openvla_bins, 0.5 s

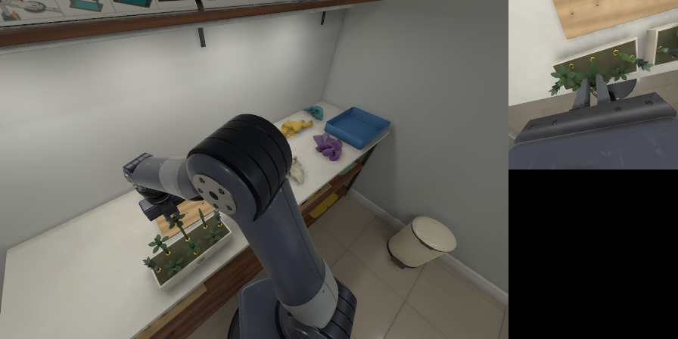R -262 157 607, 0 69 73, 75 -48 45, 14. Base. Camera 774, 0 -69 -72

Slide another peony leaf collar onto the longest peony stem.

128 138 139 128 128 128 0 128 128 128
